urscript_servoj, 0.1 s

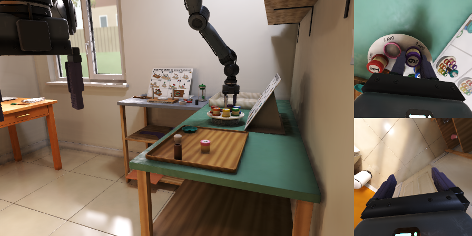R joints 6 2 21 93 -2 -99 -19, 442 -400 306, 0 0 -100, 0 100 0, 94. L joints -25 33 37 35 -45 -24 -54, 3 655 86, 0 0 -100, 73 68 0, 38. Torso joints 777. Base. Camera 834 -465 374, -74 62 -26, 65 76 -2
servoj([0.1072, 0.0361, 0.3731, 1.6217, -0.0348, -1.7348, -0.3403]) # right
rq_move(0) # right
servoj([-0.4420, 0.5738, 0.6515, 0.6084, -0.7872, -0.4133, -0.9382]) # left
rq_move(151) # left
set_torso([0.777])
set_base([0.000, 0.000, 0.0000])

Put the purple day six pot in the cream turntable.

servoj([-0.4426, 0.5741, 0.6520, 0.6094, -0.7877, -0.4135, -0.9377]) # left
rq_move(123) # left
set_base([0.000, 0.000, 0.0001])
